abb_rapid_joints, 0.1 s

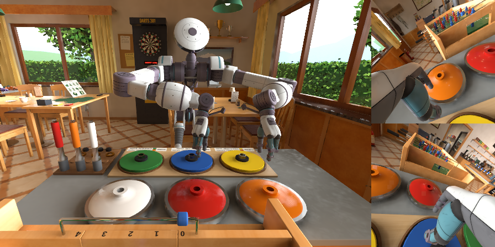R joints 113 24 -101 110 -135 93 -62, 700 39 118, 3 5 -100, 89 -45 1, 36, tips 21 18 153, 21 96 155, 9 54 93. L joints 97 61 -76 106 50 -63 58, 781 315 147, 0 -5 -100, -99 -10 1, 35, tips 21 -20 153, 21 -96 155, 8 -54 93. Torso joints 405. Base. Camera 1502 -51 505, -96 1 -29, 1 100 1
T_ROB_R: MoveAbsJ [113.0,23.5,-100.9,109.7,-135.5,93.1,-62.2], vmax, fine, tool0;
T_ROB_R: g_MoveTo 36.2;
T_ROB_R: Set_thumb [21.3,18.4,153.3];
T_ROB_R: Set_index [21.3,95.7,154.8];
T_ROB_R: Set_middle [8.9,54.3,92.9];
T_ROB_L: MoveAbsJ [97.2,61.4,-75.7,106.4,49.6,-63.5,58.3], vmax, fine, tool0;
T_ROB_L: g_MoveTo 34.6;
T_ROB_L: Set_thumb [21.2,-20.1,153.2];
T_ROB_L: Set_index [21.3,-96.2,154.8];
T_ROB_L: Set_middle [8.4,-54.1,92.6];
Set_torso [405.0];
Set_base [0.0,0.0,0.0];

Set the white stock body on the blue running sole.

T_ROB_R: MoveAbsJ [113.2,29.0,-101.4,110.6,-136.4,90.4,-63.8], vmax, fine, tool0;
T_ROB_R: Set_thumb [21.3,19.5,153.3];
T_ROB_R: Set_index [21.3,95.8,154.8];
T_ROB_R: Set_middle [8.3,54.3,93.7];
T_ROB_L: MoveAbsJ [97.6,55.6,-76.0,103.5,48.7,-63.9,58.3], vmax, fine, tool0;
T_ROB_L: g_MoveTo 35.0;
T_ROB_L: Set_thumb [21.2,-19.7,153.2];
T_ROB_L: Set_index [21.3,-96.3,154.8];
T_ROB_L: Set_middle [8.4,-54.1,92.7];
